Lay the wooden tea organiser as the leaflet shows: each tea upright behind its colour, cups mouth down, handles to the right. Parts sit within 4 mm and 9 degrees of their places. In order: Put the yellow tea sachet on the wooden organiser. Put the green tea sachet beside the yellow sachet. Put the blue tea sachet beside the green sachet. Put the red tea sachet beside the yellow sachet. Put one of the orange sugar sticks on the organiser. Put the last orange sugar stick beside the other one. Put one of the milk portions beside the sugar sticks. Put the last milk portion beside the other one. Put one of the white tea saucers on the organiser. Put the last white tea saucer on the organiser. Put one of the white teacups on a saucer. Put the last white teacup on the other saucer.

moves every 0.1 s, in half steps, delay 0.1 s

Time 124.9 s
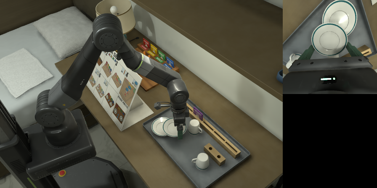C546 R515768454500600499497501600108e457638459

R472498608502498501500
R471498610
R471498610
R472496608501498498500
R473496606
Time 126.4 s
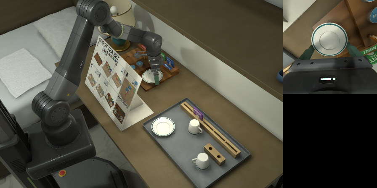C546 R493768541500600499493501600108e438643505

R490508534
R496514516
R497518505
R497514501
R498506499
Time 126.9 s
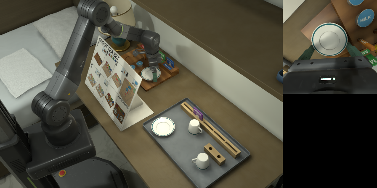C546 R491772548500600499493501600108e438647511

hold
hold
R499498497
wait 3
R499498497
R498498495
hold
hold
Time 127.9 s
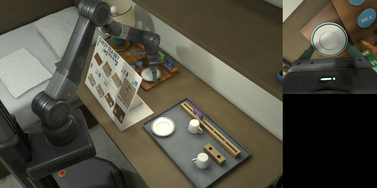C546 R491773547500600499493501600108e438647511

hold
R501500498
R502504497
R500508496
R499508497
R499508497
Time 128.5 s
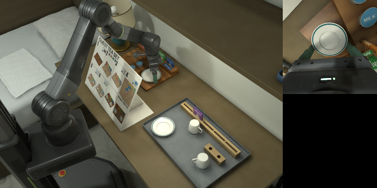C546 R492775547500600500493500600108e439648512

R499508497
R499506497500500500510
R499502497
hold
hold
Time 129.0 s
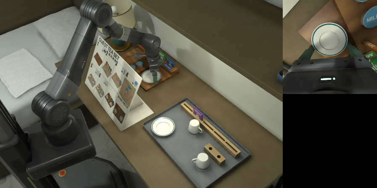C546 R492776547500600499493501600109e439649512

hold
R498498499
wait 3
R508480498
R519458499501498498500
R526436499503492499500
R529424498504484500500
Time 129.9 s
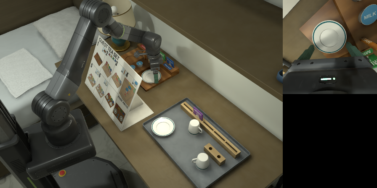C546 R494770547501600500492500600110e439646509

R530420483509476500500
R529428466510468499500
R524454445511466497500
R515482433511466497500
R511502428512466495500
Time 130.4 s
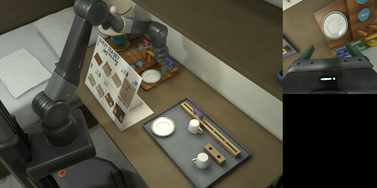C546 R502754539501600508466492594110e438637497

R507512430510466494500
R506516432510466494500
R505516434510466494500
R506514437511466492500
R505512438509466491500
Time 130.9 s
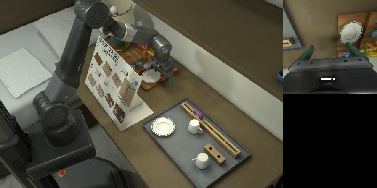C546 R504758521501598519438486577110e442634486

R503512437509466491500
R502514435510466490500
R502514435510466490500
R498512435510466490500
R496510434509466489500
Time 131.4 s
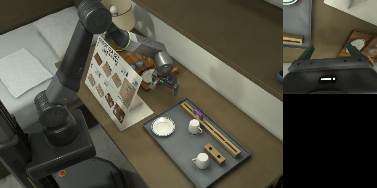C546 R505761505502596528417486554110e445633478

R493510432510466487500
R489510430510468487500
R485510425510468487500
R481508420510468487500
R477508418510470487500
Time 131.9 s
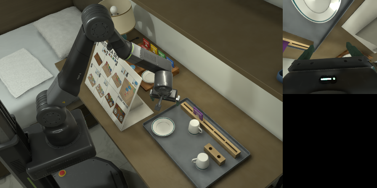C546 R503765484503592539403493522110e450632462

R482510430507476488500
R485514448504484493500
R491514467502492497500
R495514481
R496510491
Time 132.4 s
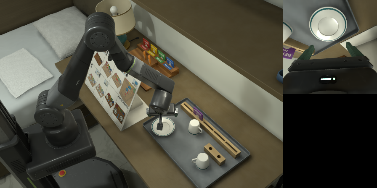C546 R499768469503590544400500506110e453634453

R497506496
hold
R498500499
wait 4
R498498503
hold
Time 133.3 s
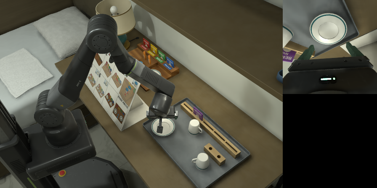C546 R499770468503590544400500507110e453635453

hold
hold
R498514492
R497528485
R496532482
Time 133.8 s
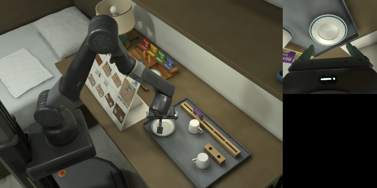C546 R499773467503590544400500507110e456636452

R497526485498500499500
R498514492
hold
hold
R498498499500500500460
R498500499500500500460
